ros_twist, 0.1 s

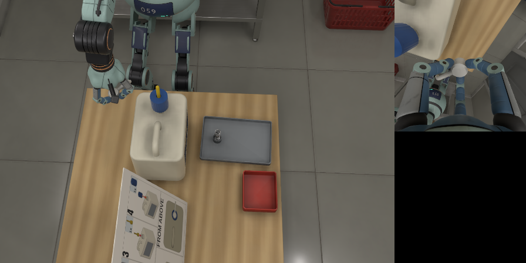R 560 -5 226, -1 0 -100, -5 -100 0, 25, tips 0 -22 145, 17 10 145, -17 10 145. Camera 1185 313 1310, -44 -6 -89, -12 99 -1

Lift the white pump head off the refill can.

twist: {linear: {x: 0.007, y: -0.085, z: -0.214}, angular: {x: -0.03, y: 0.02, z: -0.70}}
gripper: {position: 0.010}
thumb: {thumb_x: 0.000, thumb_y: 0.000, thumb_z: 0.000}
index: {index_x: 0.000, index_y: 0.000, index_z: 0.000}
middle: {middle_x: 0.000, middle_y: 0.000, middle_z: 0.000}
